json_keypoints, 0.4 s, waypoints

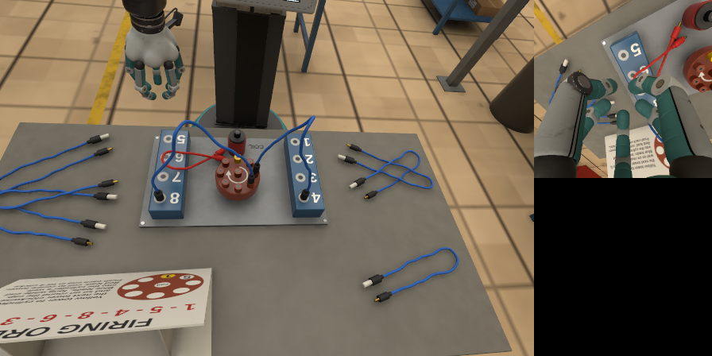R 594 -184 1055, 0 -7 -100, 96 27 -2, 33, tips 0 -25 147, 23 -8 147, 14 20 146, -14 20 147, -23 -8 147. Base. Camera 1128 21 1537, -54 9 -84, -2 99 12
{"arm": {"points": [594.2, -175.8, 1175.1, 568.5, -191.4, 1055.9, 619.9, -177.0, 1054.9], "thumb": [0.0, -24.9, 146.7], "index": [23.3, -7.7, 146.7], "middle": [14.5, 19.7, 146.4], "ring": [-14.5, 20.2, 146.6], "little": [-23.0, -7.9, 146.9]}, "base": [0.0, 0.0, 0.000]}

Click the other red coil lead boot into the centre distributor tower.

{"arm": {"points": [633.3, -175.6, 1099.9, 598.7, -166.0, 982.5, 649.2, -157.9, 979.5], "thumb": [0.0, -23.0, 147.0], "index": [21.9, -6.9, 146.9], "middle": [14.0, 19.1, 146.6], "ring": [-14.2, 19.3, 146.7], "little": [-22.7, -6.8, 147.1]}, "base": [-0.1, 0.0, 0.000]}
